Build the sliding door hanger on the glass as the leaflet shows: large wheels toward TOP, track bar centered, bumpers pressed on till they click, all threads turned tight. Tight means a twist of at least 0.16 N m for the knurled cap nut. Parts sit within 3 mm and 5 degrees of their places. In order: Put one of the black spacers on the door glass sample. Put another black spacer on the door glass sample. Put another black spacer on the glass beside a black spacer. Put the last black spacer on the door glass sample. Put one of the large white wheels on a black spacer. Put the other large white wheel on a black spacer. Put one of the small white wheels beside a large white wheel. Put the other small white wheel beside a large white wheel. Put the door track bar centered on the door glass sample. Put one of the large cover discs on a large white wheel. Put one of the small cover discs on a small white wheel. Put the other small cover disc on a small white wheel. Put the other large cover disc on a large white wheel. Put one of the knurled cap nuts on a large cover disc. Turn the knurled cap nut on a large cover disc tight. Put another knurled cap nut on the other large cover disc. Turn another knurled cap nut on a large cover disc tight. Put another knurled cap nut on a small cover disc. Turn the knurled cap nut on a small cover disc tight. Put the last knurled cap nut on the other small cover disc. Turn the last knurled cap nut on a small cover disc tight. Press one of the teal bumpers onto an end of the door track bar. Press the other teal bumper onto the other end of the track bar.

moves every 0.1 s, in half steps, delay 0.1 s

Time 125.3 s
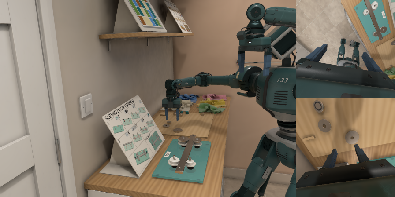C514 R530628623500600500595500468055e590576668 L598542487501600500461501592110e665506462

R467508587
R477506564
R484504542
hold
R497500505
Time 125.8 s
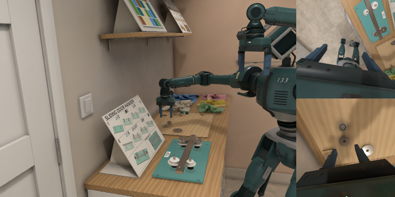C514 R524630643501600500595499468055e593575670 L598542487501600500461501592110e665506462

hold
hold
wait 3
R500500498
hold
hold
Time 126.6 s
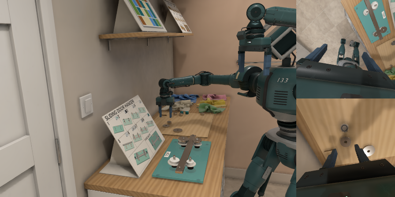C514 R523630643500600500595500468055e593575670 L598542487501600500461501592110e665506462

hold
R500514500
R500532500
R502554502
R502564502
R500558500
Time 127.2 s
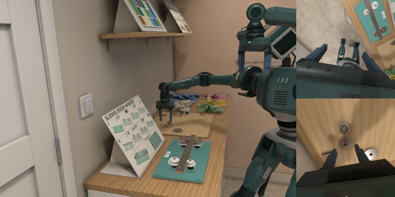C514 R523637643500600500595500468055e593576670 L598542487501600500461501592110e665506462

R500542500
R500524500
R500512500
hold
hold
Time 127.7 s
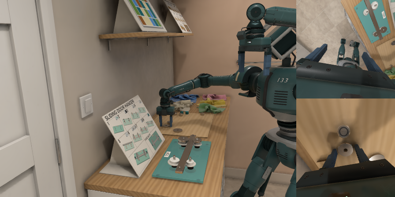C514 R523646643500600500595500468055e592578669 L598542487501600500461501592110e665506462

hold
R500500500500500500480
hold
hold
hold
hold
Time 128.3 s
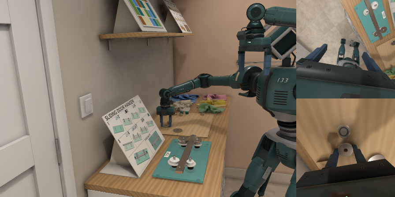C514 R523646643500600500595500468045e592578669 L598542487501600500461501592110e665506462

hold
R500490500
R500474500
R501454494
R503438483
R508442460
R516460431e488494492
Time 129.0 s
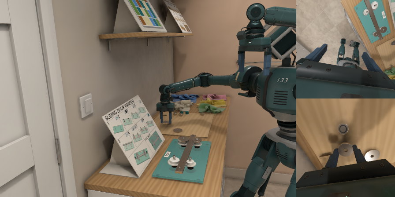C514 R524637642500600500595500468045e592576670 L598542487501600500461501592110e665506462

R521478408e478496484
R523484397
R525484395
R525486395
R522486393
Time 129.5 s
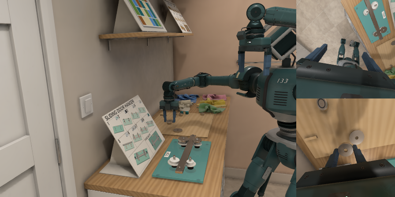C514 R528630619500600501595500468045e587576665 L598542487501600500461501592110e665506462

R523486395
R525486395
R525486395
R523486395
R523488395
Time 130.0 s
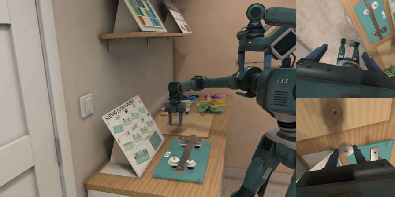C514 R534627591500600500595500468045e575579652 L598542487501600500461501592110e665506462

R523492395500500498500
R523494395
R525496395
R525498395
R524498393
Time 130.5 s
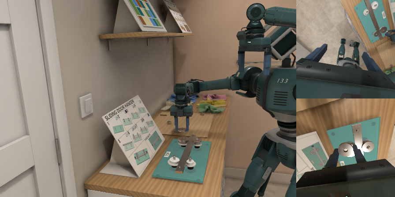C514 R540625560500600501595500468045e564582627 L598542487501600500461501592110e665506462

R523498395
R523498397
R524498399
R519498414
R513498438
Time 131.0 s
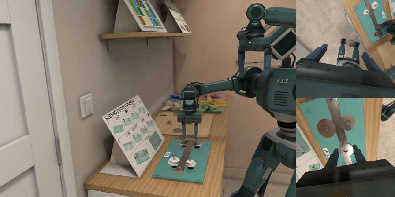C514 R545625533500600501595500468045e561581603 L598542487501600500461501592110e665506462

R509500463
hold
hold
hold
R500498500
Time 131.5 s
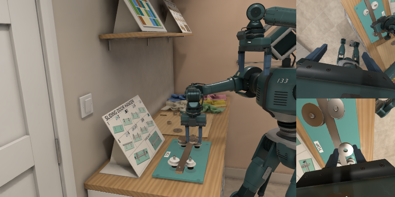C514 R546625526500600500595500468045e562581598 L598542487501600500461501592110e665506462

hold
hold
R500498500
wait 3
B502502500
B508509500
B516518500
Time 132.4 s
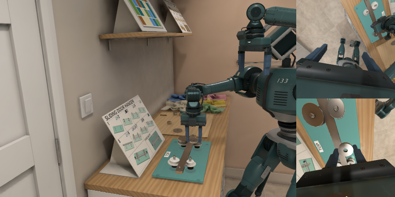C514 R546624526500600500595500468045e561581598 L598542487501600500461501592110e665506462

B523525500
B526528500
B526528500
B522524500
B515516500
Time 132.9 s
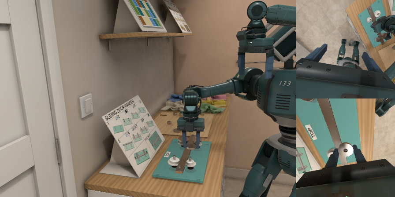C514 R540624509500600500595500468045e556581583 L592542470501600500461501592110e660506447

B506507500
hold
hold
hold
hold
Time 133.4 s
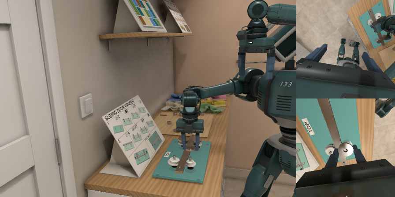C514 R539624505500600500595500468045e554581577 L591542466501600500461501592110e658506441

hold
hold
R498508490
R495516478
R495520475
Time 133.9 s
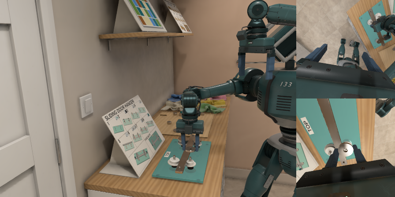C514 R539625504500600500595500468045e554581577 L590542466501600500461501592110e658506441

R493518477
R495518485
R499516494
R500516500
R500516500
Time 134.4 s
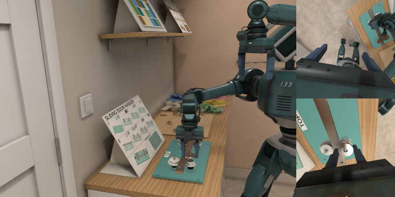C514 R538631500500600500595500468045e555583572 L590542466501600500461501592110e658506441

R500518500
R500518500
R500512500
R500508500
hold
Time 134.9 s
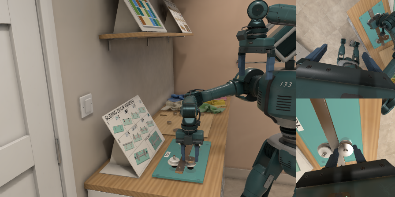C514 R537634500500600500595500468045e556585572 L590542466501600500461501592110e658506441

hold
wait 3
R500500502
hold
hold
hold
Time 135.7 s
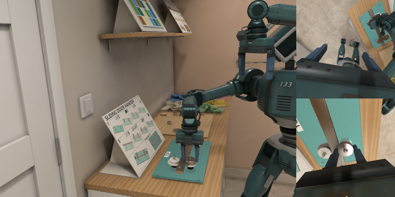C514 R538635500500600500595500468045e556585572 L590542466501600500461501592110e658506441

R500500500500500500510
hold
hold
hold
R500492500
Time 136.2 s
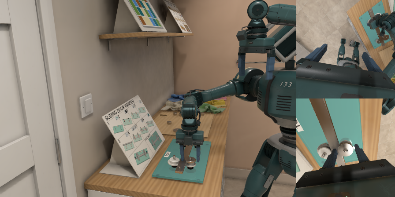C514 R538635500500600500595500468055e556585572 L590542466501600500461501592110e658506441

R500474500
R501454506
R501440514
R500448537500500500513
R498468568
